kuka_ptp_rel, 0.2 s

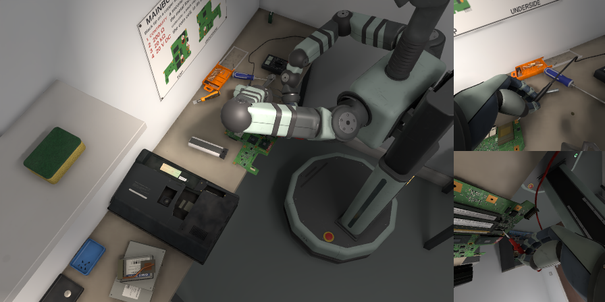R joints 77 0 84 94 41 -29 108, 241 225 800, -32 94 -12, -66 -31 -68, 5, tips 12 29 104, 20 46 105, 5 47 105, -8 35 47. L joints 124 52 30 133 20 42 -1, 470 188 791, 21 -48 -85, -91 -41 0, 5, tips 12 -31 104, 20 -49 105, 5 -48 105, -8 -36 47. Torso joints 611. Base. Camera -184 821 1971, 38 -30 -87, -67 -74 -4

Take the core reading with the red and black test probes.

R: PTP_REL {A1 -0.04, A2 -0.16, A3 -0.25, A4 -0.58, A5 -0.07, A6 -0.29, A7 -0.34}
R: GRIP(0.0)
L: GRIP(0.0)
